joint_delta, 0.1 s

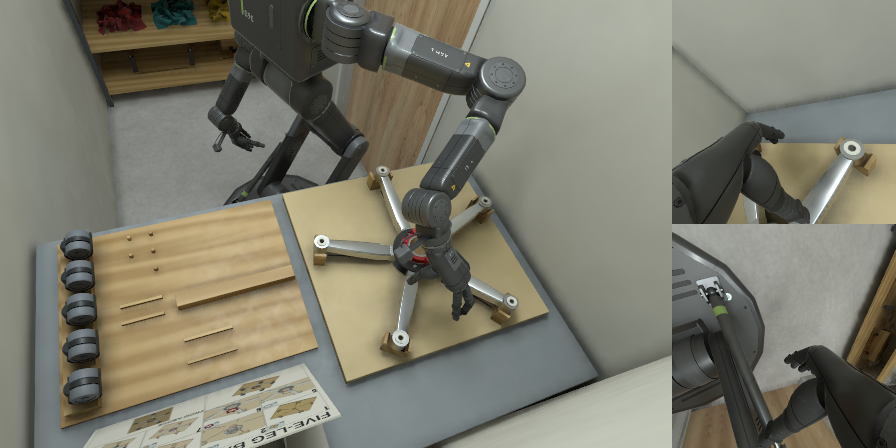R joints -21 5 -3 56 6 -66 60, -43 -210 488, -65 53 -54, 3 -69 -72, 96, tips 15 -12 123, 21 106 124, 4 106 125, -12 107 122, -28 104 102. L joints 93 120 -110 106 43 -70 102, 159 714 955, 11 4 -99, 16 -99 -2, 96, tips 15 12 123, 24 -106 124, 6 -106 125, -10 -40 66, -22 -39 60. Torso joints 364. Base. Camera 626 771 1776, -44 -33 -84, -73 68 11

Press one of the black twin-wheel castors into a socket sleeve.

Rt500500500i500500500m500500500r500500500l500500500 L500500500500500499500499t500500500i500500500m501500501r500500500l500500500 B509496444
